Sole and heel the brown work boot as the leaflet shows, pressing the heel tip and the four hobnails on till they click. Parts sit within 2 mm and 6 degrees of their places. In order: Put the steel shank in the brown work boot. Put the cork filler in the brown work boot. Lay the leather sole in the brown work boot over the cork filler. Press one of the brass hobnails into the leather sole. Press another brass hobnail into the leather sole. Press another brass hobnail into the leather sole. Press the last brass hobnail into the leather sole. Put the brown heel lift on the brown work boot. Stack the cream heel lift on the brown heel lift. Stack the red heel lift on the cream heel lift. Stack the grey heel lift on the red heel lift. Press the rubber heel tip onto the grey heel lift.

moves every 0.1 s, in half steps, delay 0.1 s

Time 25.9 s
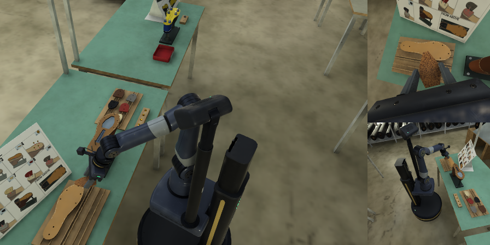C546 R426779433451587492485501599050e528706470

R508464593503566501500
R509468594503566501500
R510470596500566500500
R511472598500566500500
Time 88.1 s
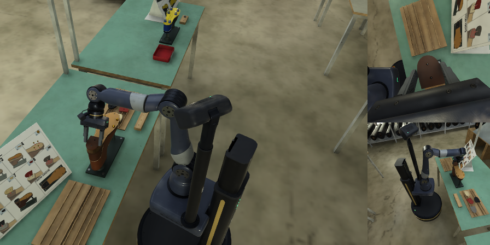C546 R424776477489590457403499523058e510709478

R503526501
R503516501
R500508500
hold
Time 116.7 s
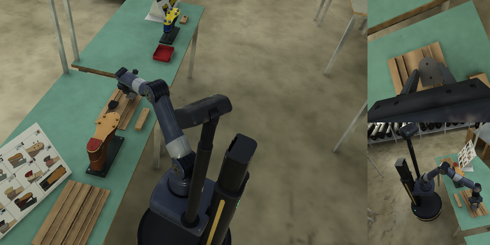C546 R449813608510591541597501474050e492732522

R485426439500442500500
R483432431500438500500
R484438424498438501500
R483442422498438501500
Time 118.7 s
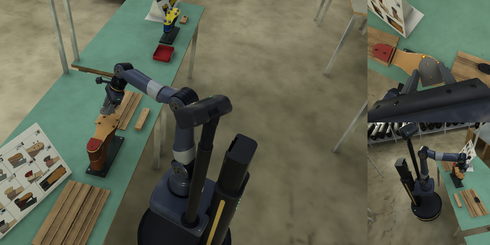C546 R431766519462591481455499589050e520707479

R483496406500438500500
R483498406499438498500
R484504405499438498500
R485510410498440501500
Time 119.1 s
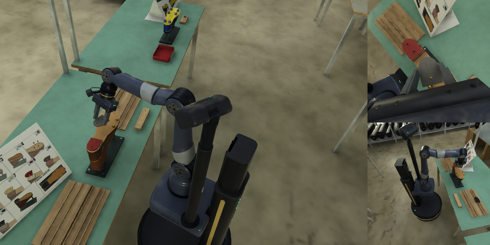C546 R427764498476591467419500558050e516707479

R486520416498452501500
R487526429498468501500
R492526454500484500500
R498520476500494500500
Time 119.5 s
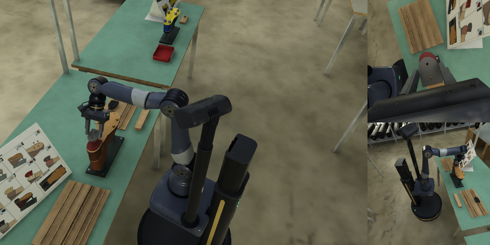C546 R424769480489591460403499526050e510708478

R501510490
R501502497
hold
hold
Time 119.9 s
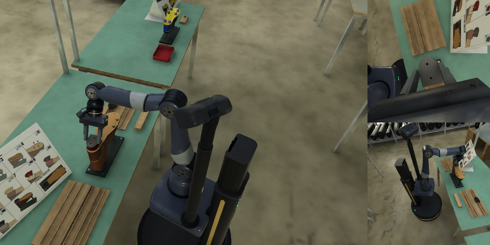C546 R424771476490591459403500523050e510709477

hold
hold
R501500502
R502500503
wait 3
R502506499
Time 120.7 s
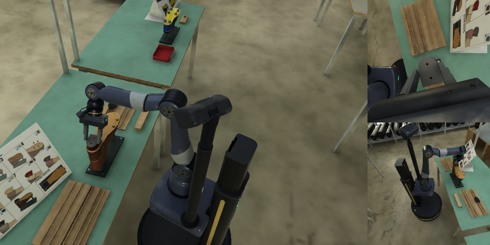C546 R424772477490591459403500523050e510709477

R502514499
R503516501
R501514502
R501512502
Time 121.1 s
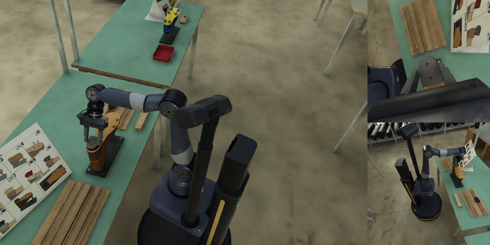C546 R424774477490591459403500523050e510709477

R502512499
hold
R501502502
hold
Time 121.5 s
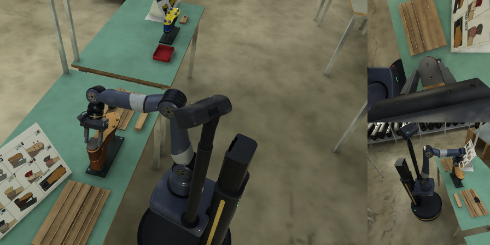C546 R424776476490591459403499523050e509709478

hold
R503500501500500500510
R503500501500500500508
hold
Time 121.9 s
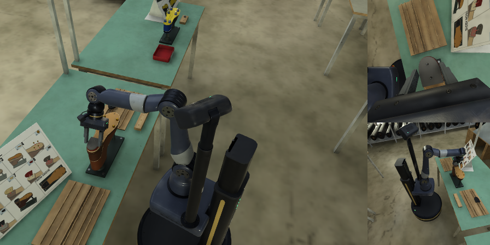C546 R424776477490591459403499523058e509709478

hold
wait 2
R500486500
R500474504
R502468527500504500500
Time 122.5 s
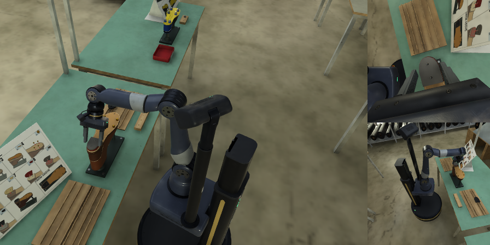C546 R424775477490591459403499523058e509709478

R502468555498512501500
R501478578498522501500
R500488592497532499520
R501494597496536500500
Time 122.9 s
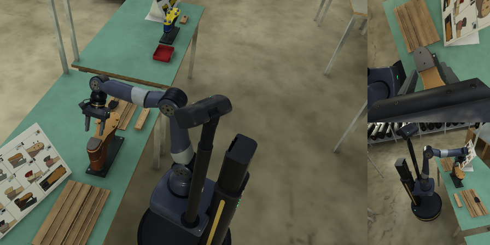C546 R423769489485590460406499535058e510709480

R500498599497536502500
R502500598499536503500
R501502597499538503500
R501504597498538501500
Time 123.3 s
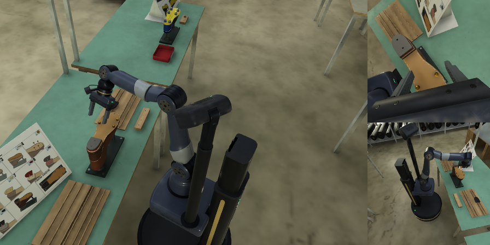C546 R423769511473589463419500559078e509710485

R501506597498536501500
R500508599499538503500
R501510597499538503500
R501514597499536503500
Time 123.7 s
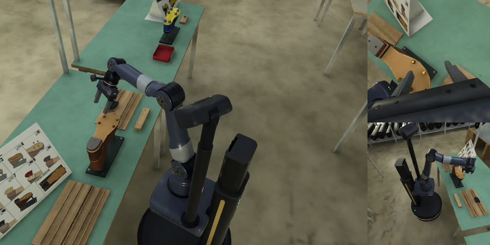C546 R422770532462588471439500579078e507712492

R501516597499536503500
R502518596499538503500
R501522594499538503500
R503528593502536503500
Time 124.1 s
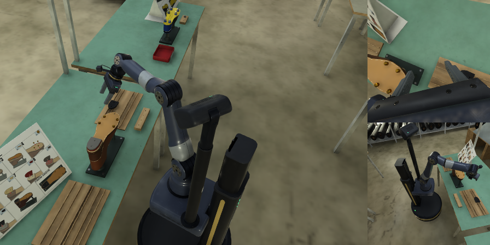C546 R422774553454587481463501593078e505715500

R501534590502536503500
R502540587500538504500
R502548584499538503500
R503558577501538502500
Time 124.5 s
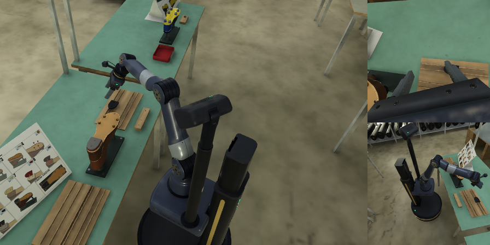C546 R422782573448586494490500599078e503719509

R501566569502536503500
R502574559502538503500
R502582547502536503500
R502584531502530503500
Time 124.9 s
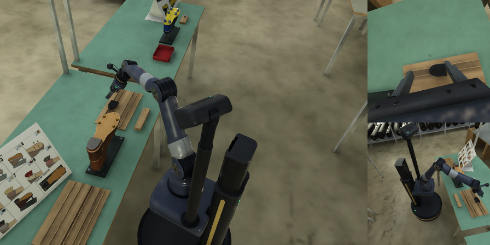C546 R422797587447585509518500598078e500724516

R502578520501524502500
R502558508501514502500
R501536502
R502516499502502499500
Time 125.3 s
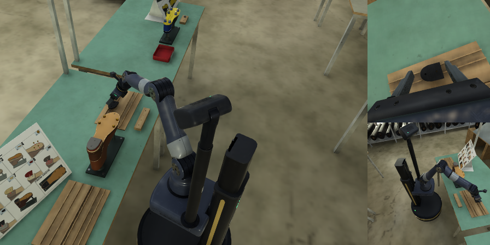C546 R422812591448584517532501595078e497727519

hold
R501498497500500500500
R502498499
R502500499
R502508499
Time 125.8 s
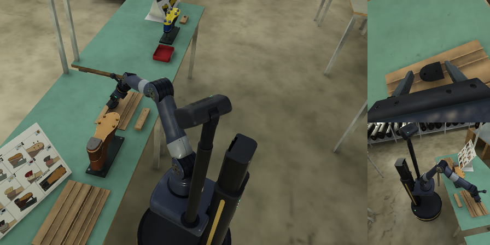C546 R422814591448584518532500595078e496728520

R501516497
R499522498
R499524498
R502524499
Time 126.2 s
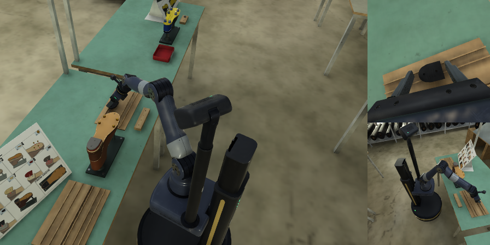C546 R422817591448584518532500595078e496729521

R502518499
R502508499
hold
hold
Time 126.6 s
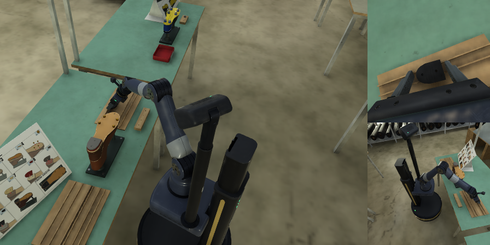C546 R422821591448584518532500595078e495730522

R502498499500500500477
hold
hold
hold
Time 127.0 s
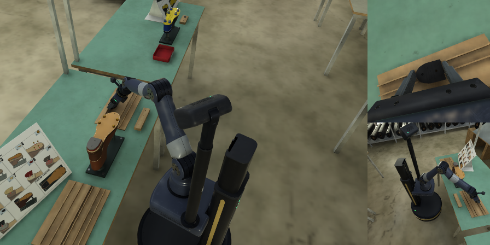C546 R422821591448584517532500595065e495730522

hold
hold
hold
R502500499500500500493
R502500499500500500504
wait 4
R502488499
R501474497
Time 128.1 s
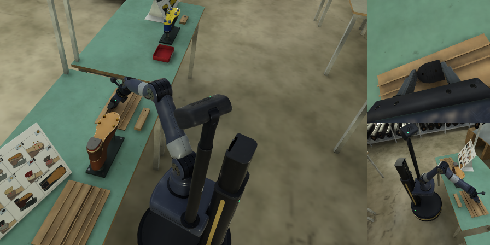C546 R422821591448584517532500595061e495730522

R499452494
R499434487
R501416469500498500500
R501408453
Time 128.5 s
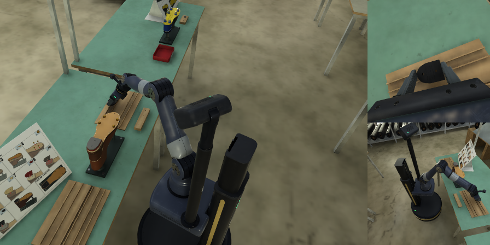C546 R421812590448584518532500595061e497727518

R500412440500498500500
R499416431500496500500
R499424422
R500432417
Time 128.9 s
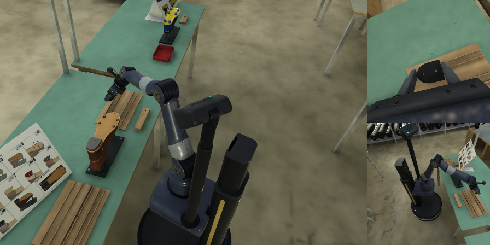C546 R422793578448584517530500595061e503718506

R500438412498498501500
R501444409498496501500
R499452406
R499456403500498500500
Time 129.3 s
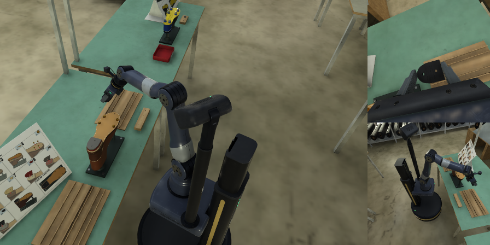C546 R422780559447584516529500596061e510711492

R500460401500498500500
R499464399500496500500
R500470396
R500474396
